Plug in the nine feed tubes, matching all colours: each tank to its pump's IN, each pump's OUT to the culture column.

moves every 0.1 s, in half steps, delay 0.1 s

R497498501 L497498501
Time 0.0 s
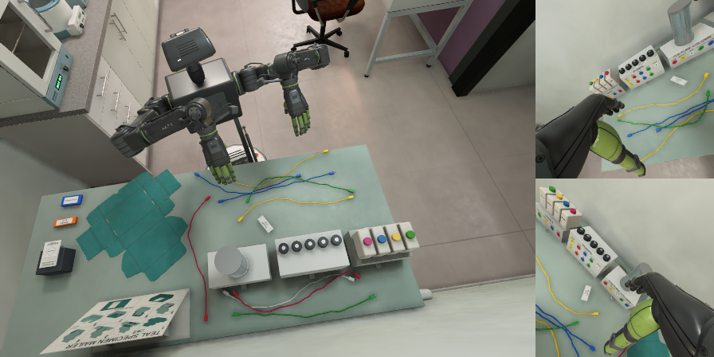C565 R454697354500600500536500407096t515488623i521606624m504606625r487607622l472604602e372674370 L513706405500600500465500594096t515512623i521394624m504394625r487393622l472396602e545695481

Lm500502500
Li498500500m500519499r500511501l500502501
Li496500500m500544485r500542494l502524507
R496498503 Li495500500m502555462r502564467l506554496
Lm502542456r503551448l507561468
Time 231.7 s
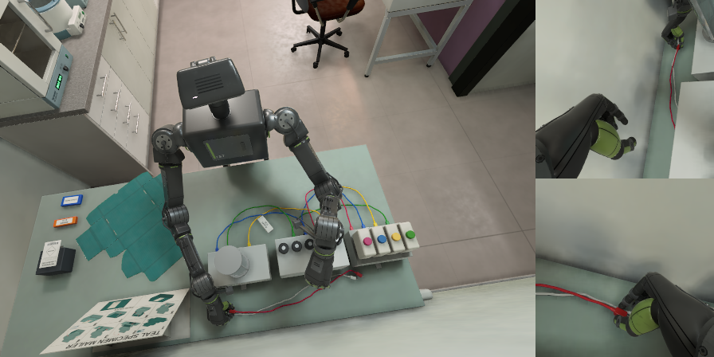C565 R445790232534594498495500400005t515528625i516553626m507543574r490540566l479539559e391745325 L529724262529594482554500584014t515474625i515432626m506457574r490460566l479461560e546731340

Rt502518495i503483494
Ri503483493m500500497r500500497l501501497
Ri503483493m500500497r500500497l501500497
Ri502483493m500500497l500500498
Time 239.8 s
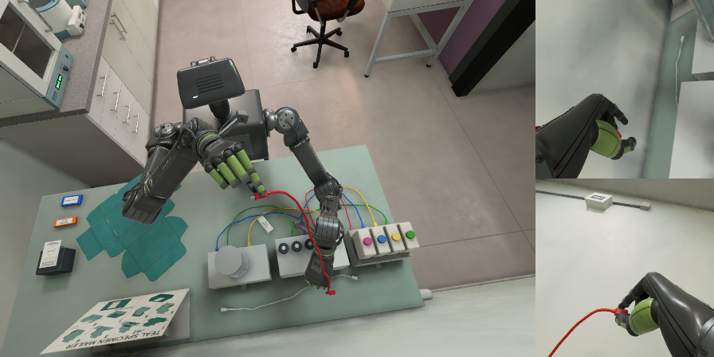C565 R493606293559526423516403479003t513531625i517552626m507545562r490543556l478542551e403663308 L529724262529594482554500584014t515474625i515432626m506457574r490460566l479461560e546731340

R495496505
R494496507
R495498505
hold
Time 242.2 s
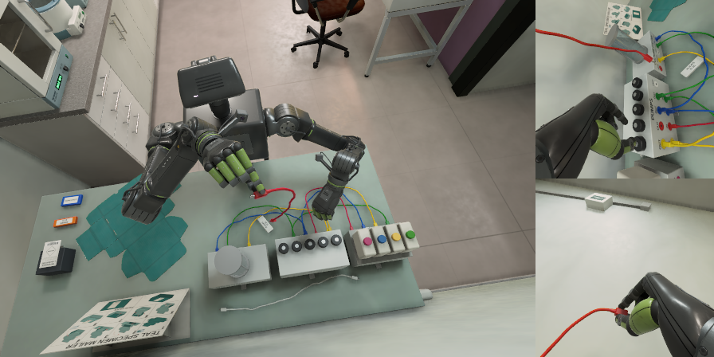C565 R493606294559526423516403479003t513531625i517552626m507545562r490543556l478542551e403663308 L541724316521594474578500563014t515474625i515432626m506457574r490460566l479461560e574731386

L569498506
L566498508e511486534
L561498506e512482530
L548496505
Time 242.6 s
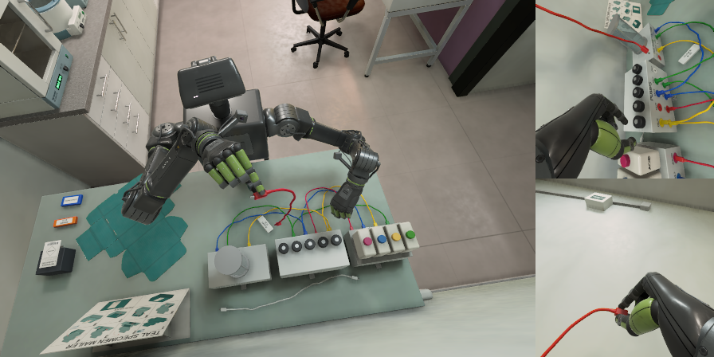C565 R493606293559526423516403479003t513531625i517552626m507545562r490543556l478542551e403663308 L555724317521594474578500563014t515474625i515432626m506457574r490460566l479461560e576730393

L526496503
hold
hold
hold
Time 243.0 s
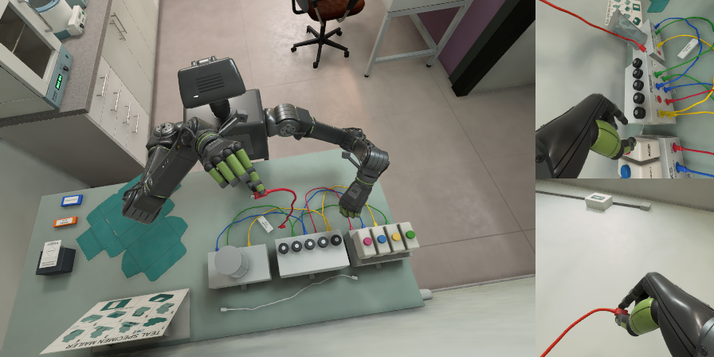C565 R493606293559526423516403479003t513531625i517552626m507545562r490543556l478542551e403663308 L562724317521594474578500563014t515474625i515432626m506457574r490460566l479461560e576729395

hold
hold
hold
hold
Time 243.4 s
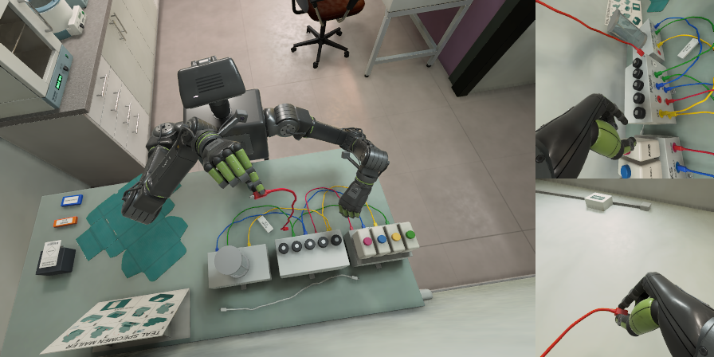C565 R493606293559526423516403479003t513531625i517552626m507545562r490543556l478542551e403663308 L562724317522594474577500563014t515474625i515432626m506457574r490460566l479461560e576729395

hold
B495503500
B486507500
B475512500
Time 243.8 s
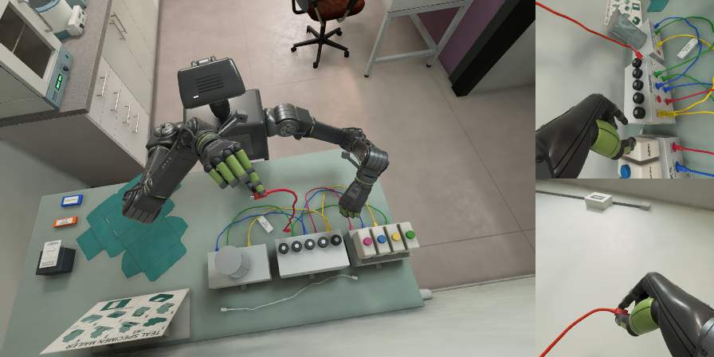C565 R493606293559526423515403479003t513531625i517552626m507545562r490543556l478542551e403663309 L562724318522594474577499563014t515474625i515432626m506457574r490460566l479461560e577729396

B466517500
B458522500
B452526500
Rt505529489 B447528500
